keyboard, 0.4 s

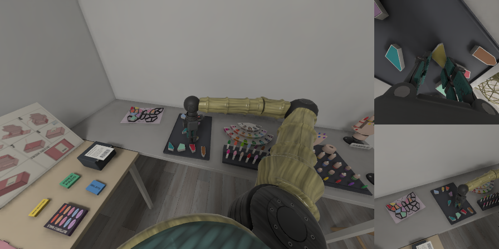R 27 547 558, 1 100 -1, 21 -1 -98, 33. Base. Head -39 39. Camera 1388, 0 62 78, 100 0 0

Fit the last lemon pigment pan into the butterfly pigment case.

> a18 r27 w25 e14 x8
